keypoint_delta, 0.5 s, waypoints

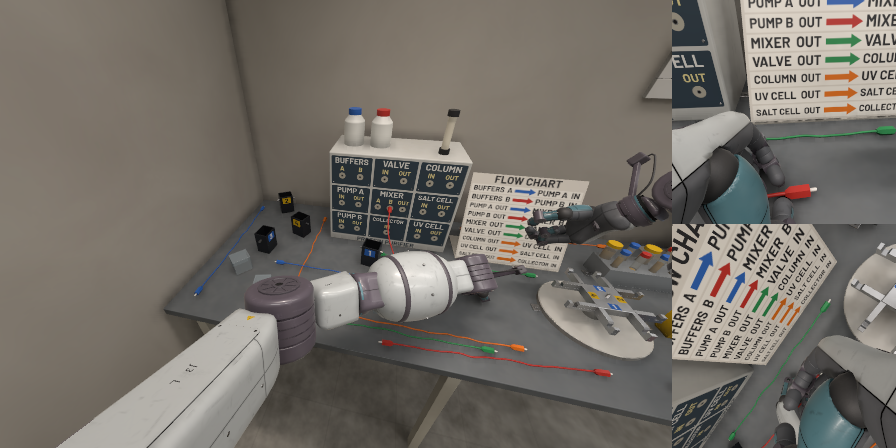R 487 371 509, -89 32 33, 42 87 27, 7, tips 24 39 133, 26 78 136, 8 54 93. L 448 616 512, 49 87 -3, -1 -3 -100, 6, tips 25 -39 133, 27 -77 135, 8 -54 93. Base. Camera 1415, 0 58 82, 100 0 0

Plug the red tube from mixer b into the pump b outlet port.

R500500501502505501499497498t500499500i500500500m500500499 L499504500500499506500499495t499495501i501506501m500500501 B500500500
